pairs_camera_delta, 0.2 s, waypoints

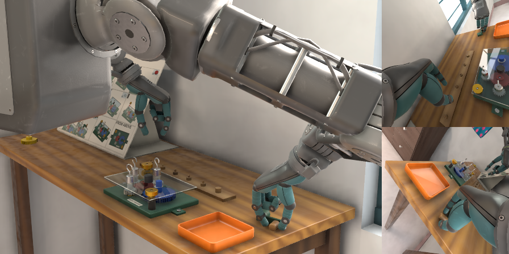R 165 190 1137, 7 93 35, -85 -12 51, 10, tips 15 29 124, 15 66 125, 6 43 75, -10 40 66. L -91 8 1427, 0 97 24, -100 -1 7, 16, tips 15 -25 125, 15 -69 126, 6 -43 74, -10 -40 66. Base. Camera 1278, -1 -97 -24

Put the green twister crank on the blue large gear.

R: position x=+1 y=+3 z=-1 rotation rx=-0.3 ry=+0.6 rz=+0.1 grip=-5 thumb thumb_x=+0 thumb_y=+2 thumb_z=+0 index index_x=+0 index_y=-4 index_z=+0 middle middle_x=+0 middle_y=+0 middle_z=+0 ring ring_x=+0 ring_y=+0 ring_z=+0 | L: position x=+0 y=+0 z=+0 rotation rx=+0.1 ry=-0.6 rz=-0.2 grip=+1 thumb thumb_x=+0 thumb_y=+0 thumb_z=+0 index index_x=+0 index_y=+0 index_z=+0 middle middle_x=+0 middle_y=-1 middle_z=+0 ring ring_x=+0 ring_y=+0 ring_z=+0 | base forward=+0 left=+0 turn_left=+0.0
